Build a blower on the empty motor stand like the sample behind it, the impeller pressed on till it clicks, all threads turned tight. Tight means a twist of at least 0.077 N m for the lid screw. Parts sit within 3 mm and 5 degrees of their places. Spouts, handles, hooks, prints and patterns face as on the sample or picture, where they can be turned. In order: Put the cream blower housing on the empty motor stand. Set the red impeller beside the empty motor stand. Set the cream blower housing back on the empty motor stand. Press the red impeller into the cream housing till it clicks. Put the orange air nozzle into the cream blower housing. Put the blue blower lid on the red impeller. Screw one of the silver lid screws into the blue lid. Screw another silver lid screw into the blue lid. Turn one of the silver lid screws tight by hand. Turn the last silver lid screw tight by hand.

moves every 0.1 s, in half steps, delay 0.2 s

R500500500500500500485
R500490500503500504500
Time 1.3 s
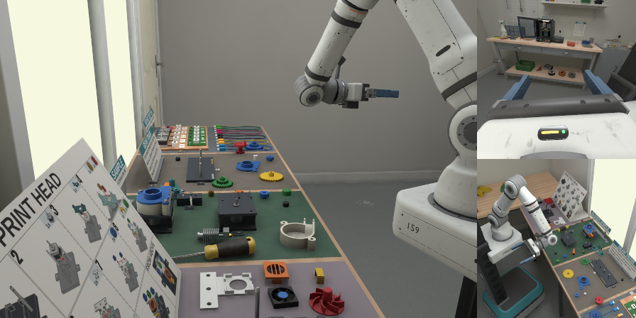C518 R604542536597507522522485404110e581462481

R500476498506500511500
R492458489510502523500
R482442475514502534500
R465446451514504544500
R449466425511504553500
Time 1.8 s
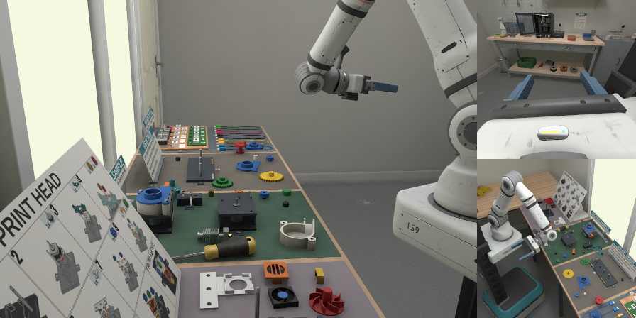C518 R603535534596519522523494403095e587455472

R438490411507506556500
R431504406506506558500
R429512404504508560500
R429514402502508562500
R426512401498510563500
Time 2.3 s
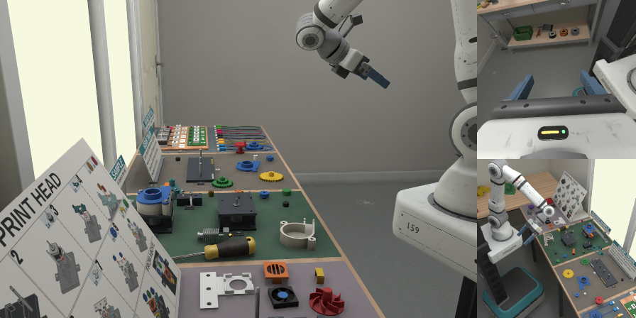C518 R587531513577561521518511402095e601445449

R425510401497510563500
R423510403495508564500
R423510403493506564500
R423508402491504564500
R423504402490504562500
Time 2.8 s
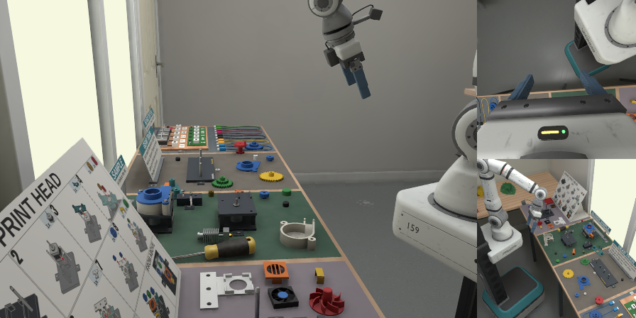C518 R569534488535593515504515401095e620442432

R421502402490502561500
R421502402490502559500
R423500402489500557500
R423498402489498555500
R427498407490498548500
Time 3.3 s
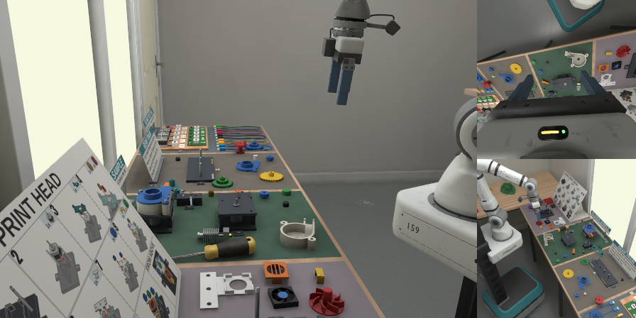C518 R549534463484598507496507400095e639445425

R435498416493498542500
R453498437495498531500
R471498460497498519500
R485500480497498509500
hold
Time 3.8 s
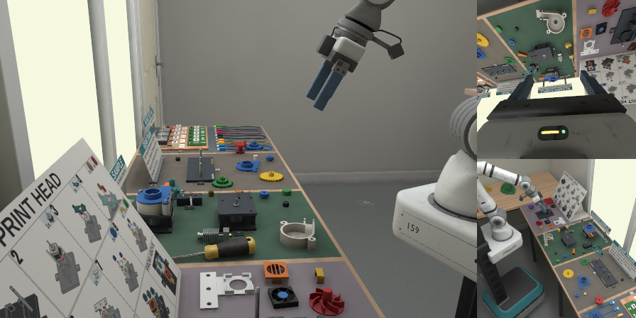C518 R536533445455589503496501400095e647447428

hold
hold
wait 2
R500504500
R500510500e500510500
R500520500e500520500
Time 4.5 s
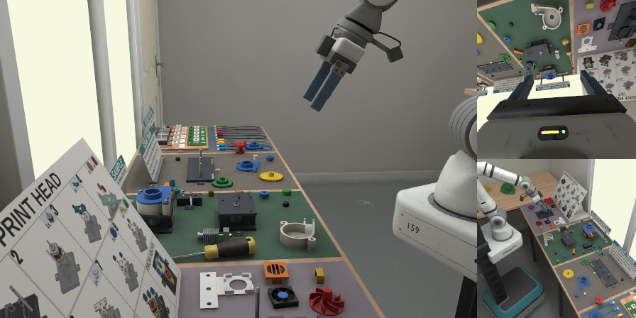C518 R534533444453588501497500400095e647447429

R500528500e502532500
R500536500e502538500
R500546500e498544500
R500556500e496544501
R500554500e496544501
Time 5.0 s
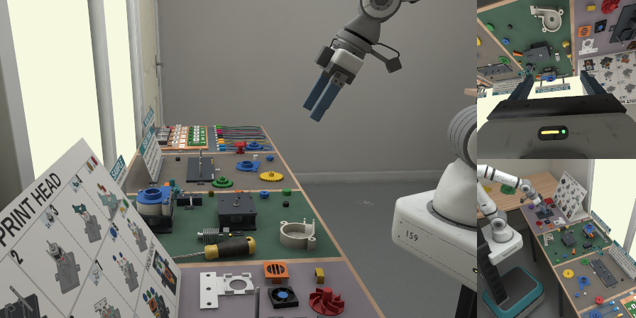C518 R534541444453588501497500400095e647455429

R500546500e500544500
R500540500e502544500
R500542500e500544500
R498544500e500544500
R500546500e500544500
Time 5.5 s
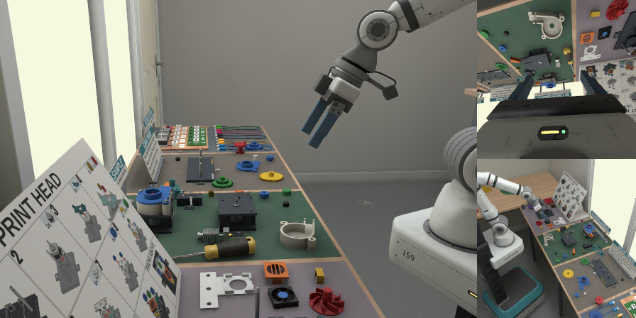C518 R535553444453588501497500400095e646466429

R500544500e500544500
R500540500e502544500
R500542500e500544500
R500542500e502544500
R500544500e500544500
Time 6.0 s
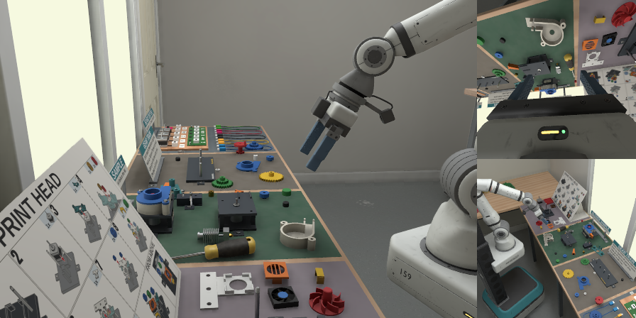C518 R534565444453588501497500400095e646477429

R500544500e500544500
R500544500e500544500
R500542500e500544500
R500542500e500544500
R500544500e500544500
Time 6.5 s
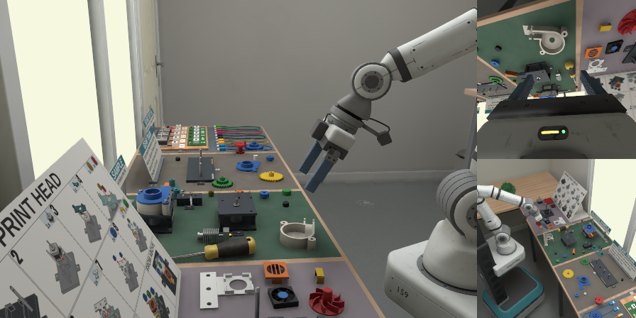C518 R534576444453588501497500400095e646488429

R500546500e500544500
R500544500e500544500
R500542500e502544500
R500542500e502544500
R500540500e502544500
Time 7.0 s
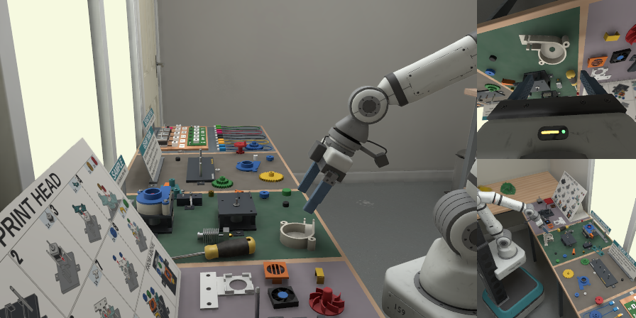C518 R535587444453588501497500400095e646499429

R500534500e504544499
R500524500e506538499
R500514500e504524499
hold
hold
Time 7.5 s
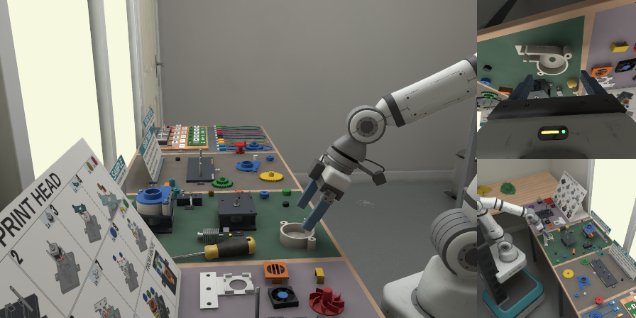C518 R535596444453588501497500400095e647509429

hold
hold
R494508503
R489516506
R482530511
R478540514
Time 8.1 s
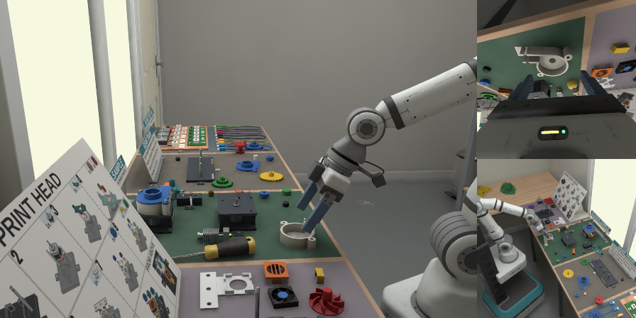C518 R534597444453588501497500400095e645509429

R483546509
R492542503
R500528500
R500514500
R500504500
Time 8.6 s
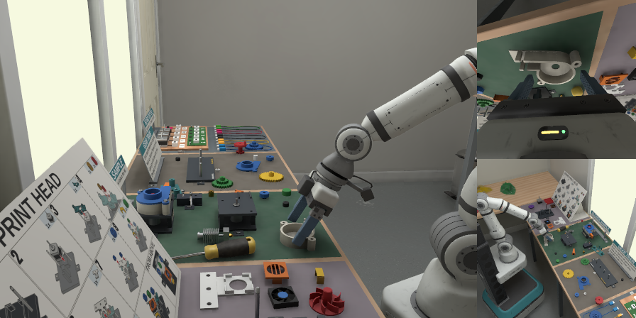C518 R530607446453588501497500400095e636506430

hold
R500500500500500500474
hold
hold
hold
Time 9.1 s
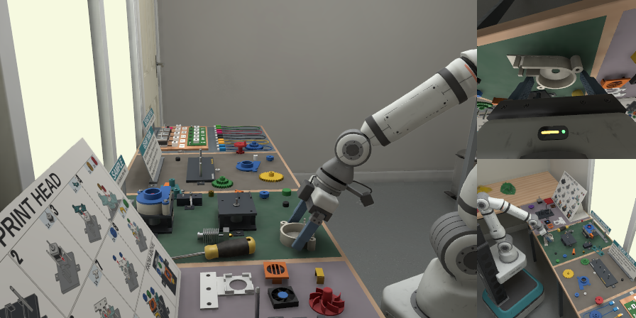C518 R530608446453588501497500400085e635506430

hold
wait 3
R500492500
R498480500
R492450503500494500500
R483424509500488500500
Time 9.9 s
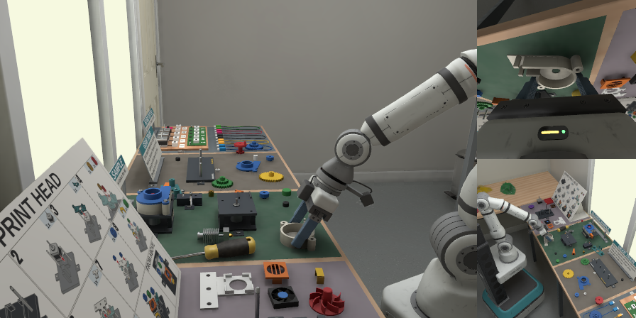C518 R530607446453588501497500400074e636507430

R460416525500484500500
R434426540500484498500
R411450551500484498500
R402470557500484500500
R399482560500482502500
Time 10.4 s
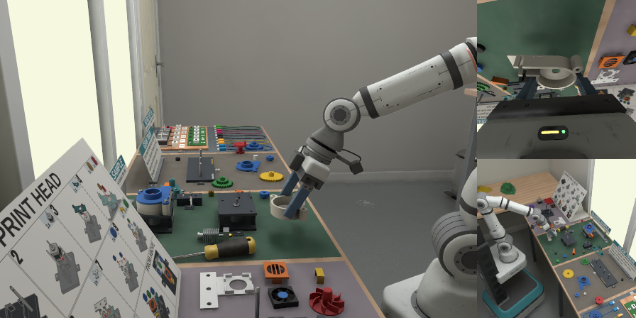C518 R520589452454589496509500400074e629505430

R402488559500484502500
R426504545500486502500
R452522528500490502500
R480524512
R494516503
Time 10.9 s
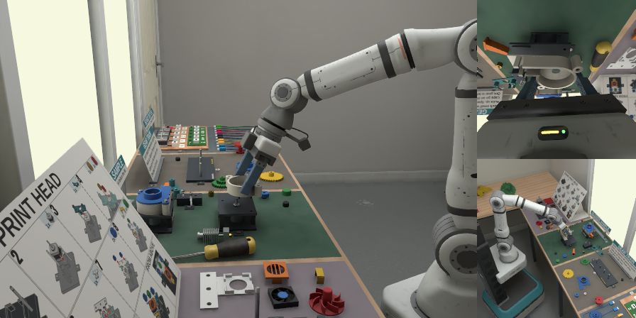C518 R498587465455588489523499403074e606506439

R502508498
hold
R500500500
hold
hold
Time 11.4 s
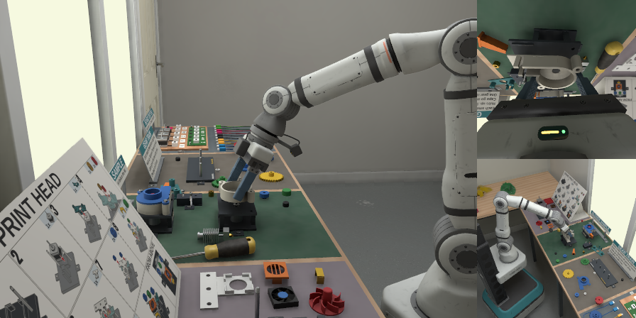C518 R496590466454588489523500403074e604506439

hold
R500504500502500500500
R502510500
R502512500
R502512500
R500514500502498500500
R500514500
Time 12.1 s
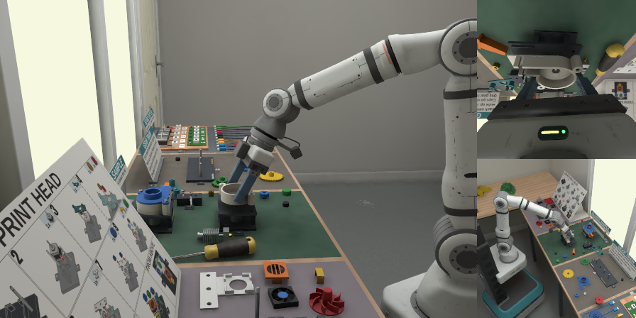C518 R496592466454588489523501403074e604506439

R500510500500500500500
R500506500
R500506500
R500508500
R500508500
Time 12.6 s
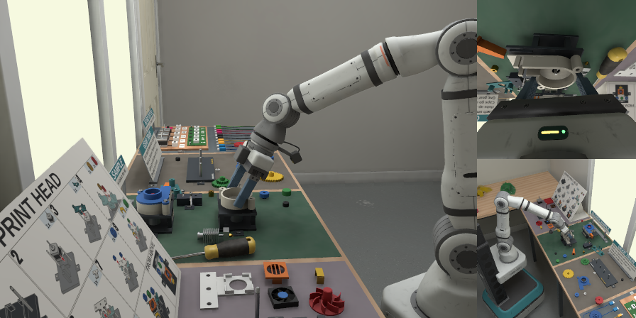C518 R496595466454588490524501403074e603506440

R500508500
hold
hold
R500502500
hold
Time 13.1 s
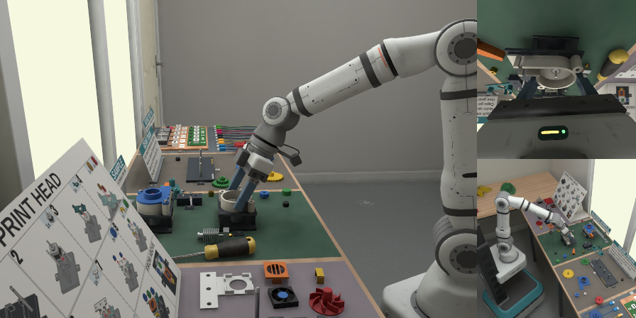C518 R496596466454588489524501403074e602506440

R500502500500500500514
hold
hold
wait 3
R500490500
R502478498500500500460
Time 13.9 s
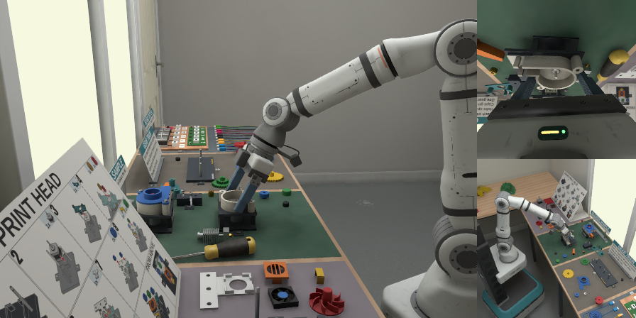C518 R496596465454588489524501403088e602506440

R510460484500502500460
R520452464498504500460
R537462433498504502460
R554488402496504501460
R567510369491502497465
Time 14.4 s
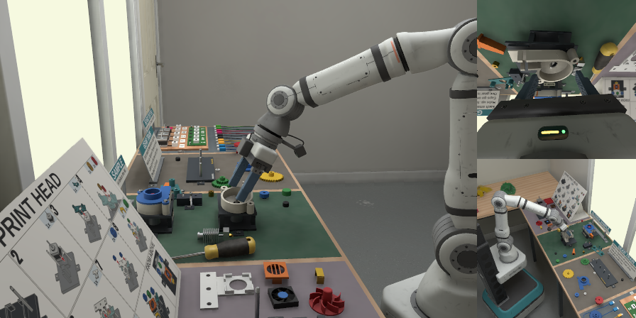C518 R498588463453588491522502402072e607505438

R559500393492504501500
R560498397494504503500
R559498393496502503500
R559500395496500503500
R559500395496500503500
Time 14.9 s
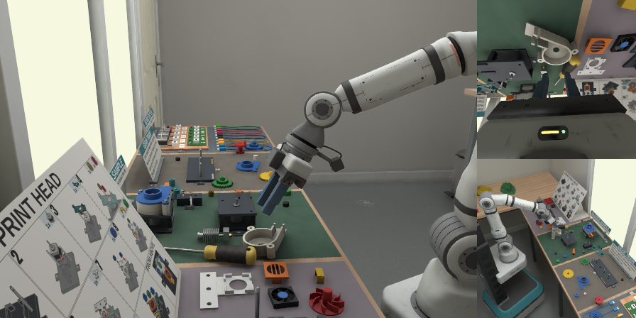C518 R515587432451587490518499402031e632506433

R561500394498498502500
R559500395499496504500
R559500393501494504500
R557502395503492504500
R550516410502492502500
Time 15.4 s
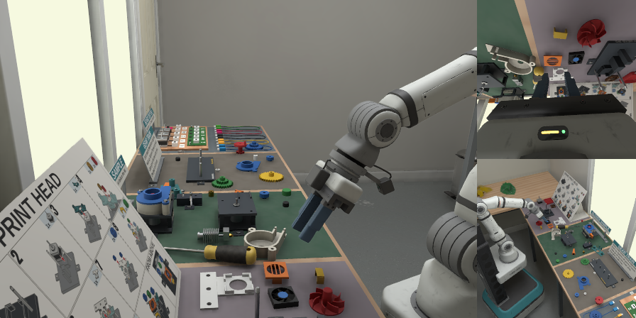C518 R531588406449585489519499402031e644509443

R537530431
R522534460498498500500
R508524485498500500500
R502512498
hold
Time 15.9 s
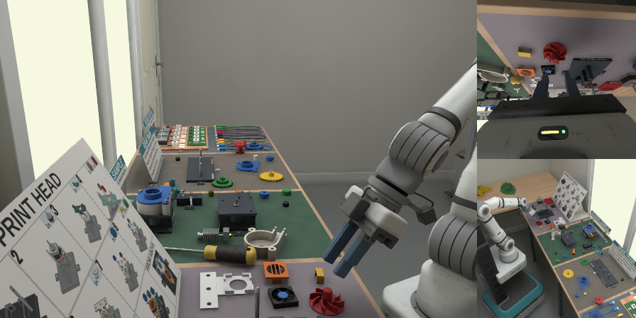C518 R539593391448584489522501403031e640508449

hold
hold
hold
R496506501
R492516499
R488532500
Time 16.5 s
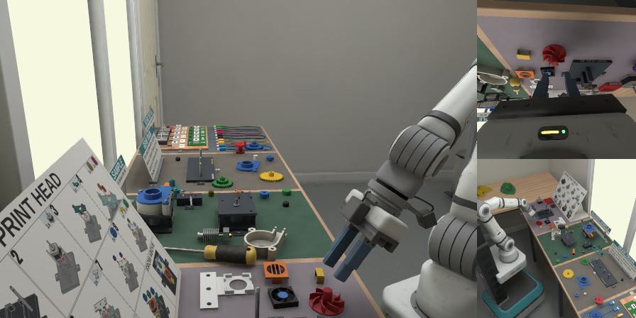C518 R539594391448584488522500402031e639508448

R486544500
R490546500
R496540499
R500524500498500500500
R502512500
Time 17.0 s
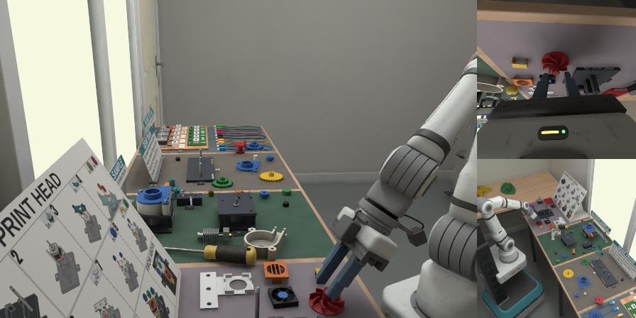C518 R536604391448584488522500402031e633506443

hold
R500502500
hold
R500502500500500500469
hold
hold
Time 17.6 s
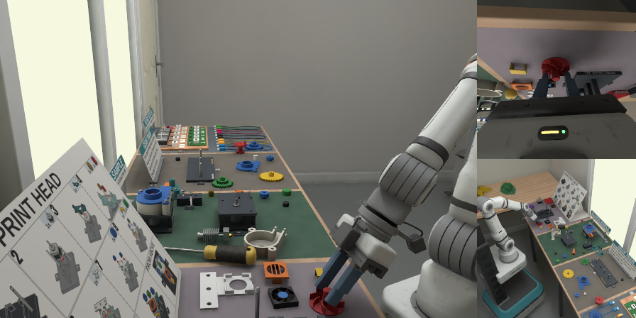C518 R536605391448584488522500402031e632506443

hold
hold
hold
hold
hold
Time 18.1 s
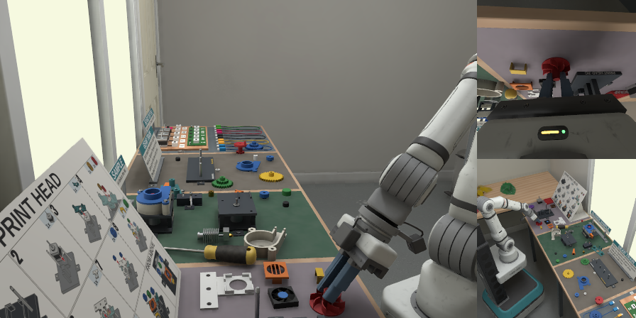C518 R536605391447584488522500402014e632506443

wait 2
R500492500
R498478502
R496448503504500499500
R495420509506500499500
R486404525506504499500
R476406549504510499500
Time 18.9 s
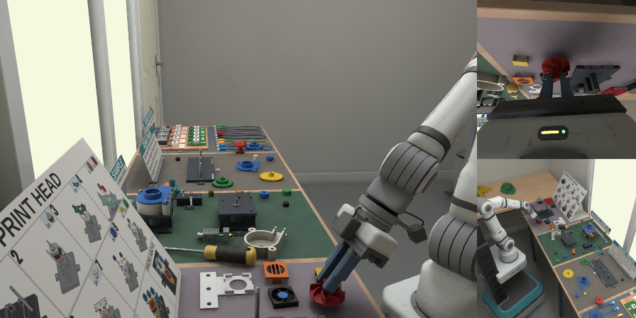C518 R536596392448585489522502403014e636507446

R462432573502518500500
R451460593498522500500
R445484605496526499500
R443496609498526498500
R443500609498526500500
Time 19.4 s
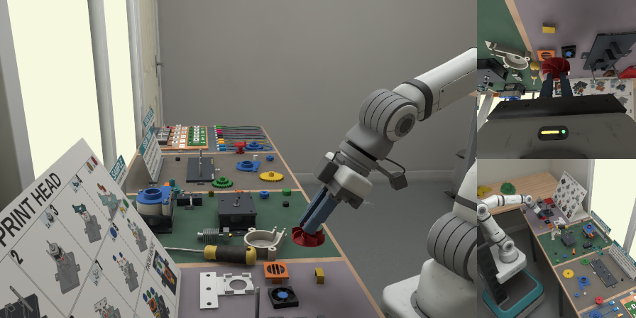C518 R526581411448585496508500400014e642508442

R443502609500524500500
R443502609500522502500
R441502609500520502500
R443502609500520502500
R443502609502520502500
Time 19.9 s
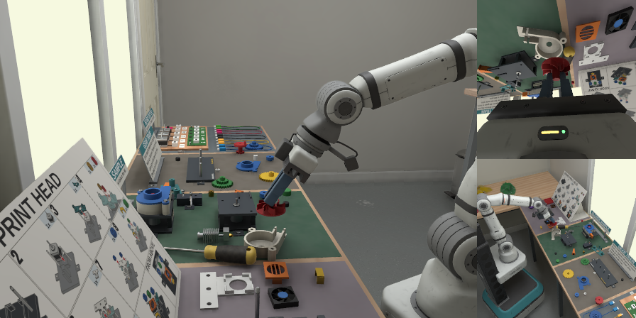C518 R513581435448585504490499400014e635506434

R443502609502518502500
R445504605502516502500
R457518580502510502500
R472530551502506502500
R488530524
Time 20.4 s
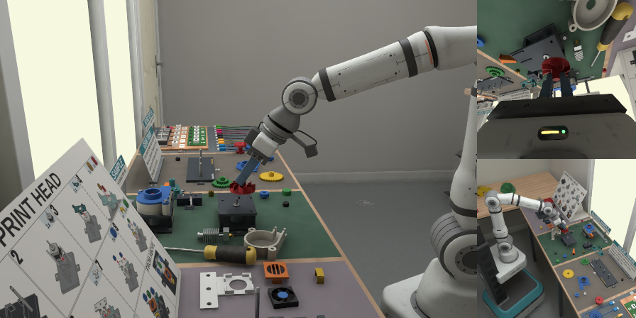C518 R498582463449585512475499403014e615505434

R495520509
R500510500
hold
hold
hold
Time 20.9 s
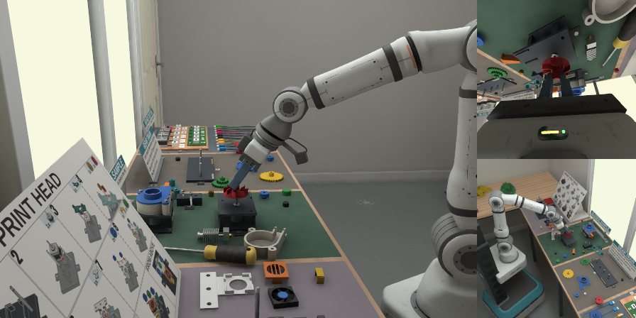C518 R497586466448585513474500403014e612505435

hold
R500504500
R502508502
R502512502
R502512502
R502510500
R502508500
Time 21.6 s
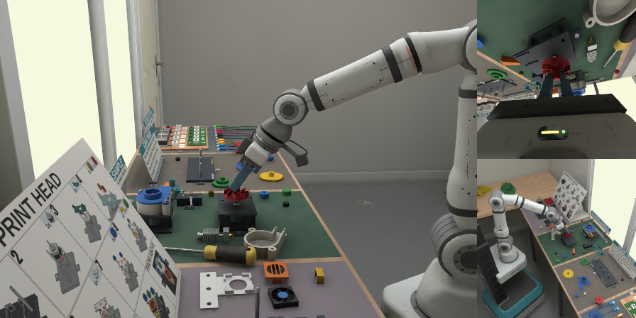C518 R497588467448585513474500403014e611505435

R500506500
R500508500
R500510500
R500512500
R500512500
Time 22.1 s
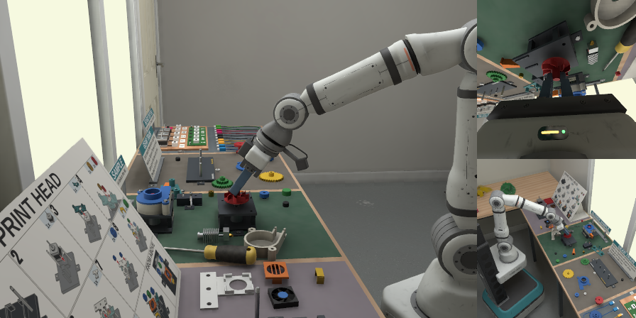C518 R497590467448585514474500403014e610505436

R500512500
hold
hold
R500506500
R500510500
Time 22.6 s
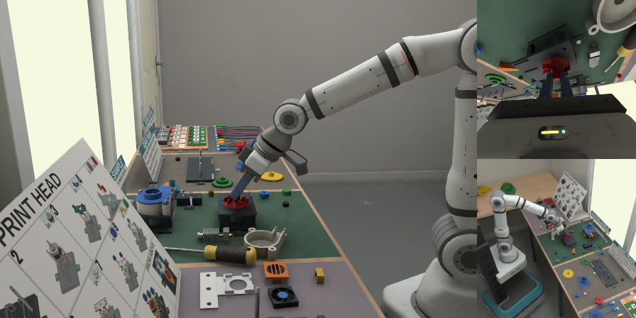C518 R497593467448584514474500403014e610505436

R500514500
R498520500
R498526500
R498532500
R498536500
R496540501
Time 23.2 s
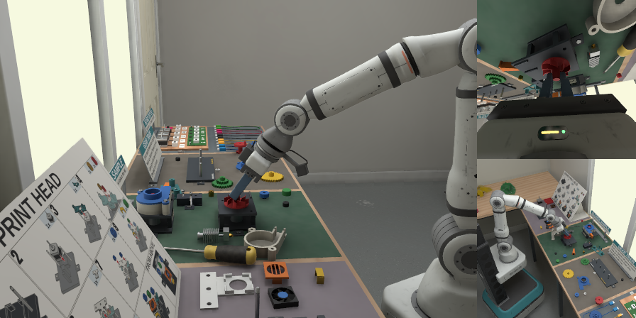C518 R497593467447584514474500403014e609505436

R496544501
R496546501
hold
hold
R496544501
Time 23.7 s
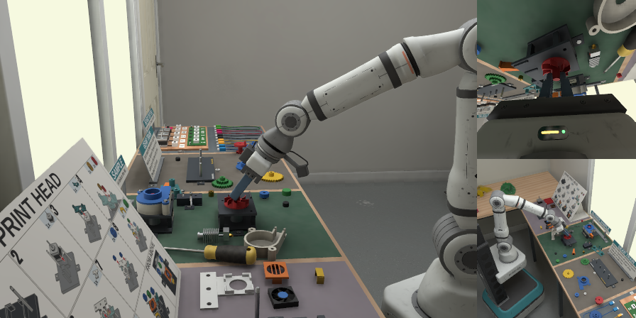C518 R497593467446583514474500403014e609505436

R496540501
R498532500
R498524500
R500516500
R500508498
R500502498
R500500498
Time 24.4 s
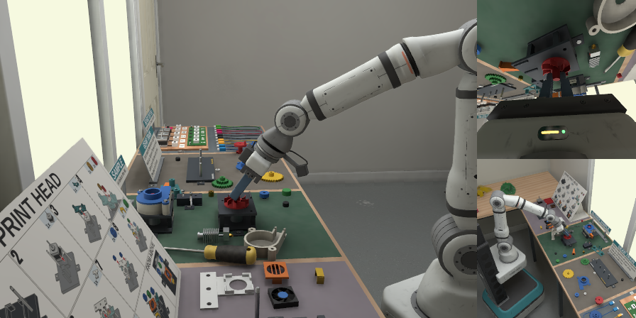C518 R497593467447584514474500403014e610505436

R502498498
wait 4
R502500498500500498514
hold
R500502498
hold
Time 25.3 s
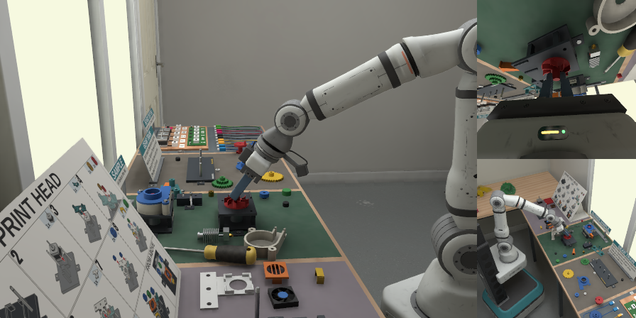C518 R497593467447584514474500403015e610505436

R500502500
hold
hold
hold
R500502502500500500472
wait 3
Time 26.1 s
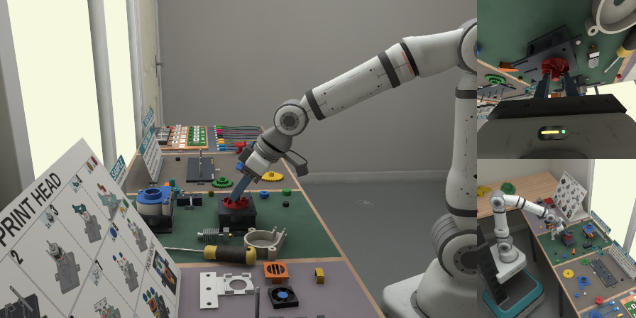C518 R497593467448584514474500403023e610505436

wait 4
R500500500
R500498500
R500496500
R500492498
R502490498
R502486500
R502482500
R502478500
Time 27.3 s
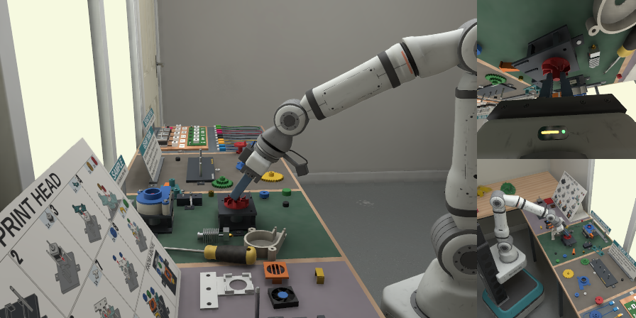C518 R497593467448584514474500403014e610505436

R502474500
R500472500
R502468500
R500494500
R500494500
